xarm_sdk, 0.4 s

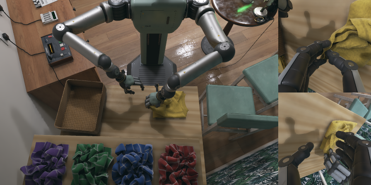R 477 -124 875, 9 54 -84, -44 78 45, 50, tips 0 -34 145, 23 33 147, 0 33 147, -23 33 147. L 566 -45 850, -1 -41 -91, 1 91 -41, 0, tips 0 8 145, 23 3 145, 0 -9 149, -23 -1 145. Base. Camera 958 -72 2008, -38 -3 -93, -2 100 -3
right.set_servo_cartesian([476.9, -124.5, 875.4, 151.6, 18.0, -160.3])
right.set_gripper_position(334)
right.move_thumb(0.0, -34.1, 145.0)
right.move_index(23.0, 32.6, 146.9)
right.move_middle(0.0, 33.2, 146.5)
right.move_ring(-23.0, 32.7, 146.7)
left.set_servo_cartesian([566.1, -44.9, 850.0, -155.7, -0.1, 179.2])
left.set_gripper_position(0)
left.move_thumb(0.0, 7.9, 145.0)
left.move_index(23.0, 3.4, 144.9)
left.move_middle(0.0, -9.2, 149.1)
left.move_ring(-23.0, -0.6, 145.0)
base.move(0.0, 0.0, 0.0)

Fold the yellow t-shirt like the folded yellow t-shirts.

right.set_servo_cartesian([481.5, -89.1, 860.7, 141.4, 12.1, -175.9])
right.set_gripper_position(338)
right.move_thumb(0.0, -34.3, 145.1)
right.move_index(23.0, 32.9, 146.9)
right.move_middle(0.0, 33.5, 146.6)
right.move_ring(-23.0, 33.0, 146.7)
left.set_servo_cartesian([566.0, -44.8, 850.1, -155.7, -0.1, 179.2])
left.move_thumb(0.0, -0.4, 141.0)
left.move_index(23.0, 3.2, 144.7)
left.move_middle(0.0, 1.6, 144.6)
left.move_ring(-23.0, -0.4, 144.9)
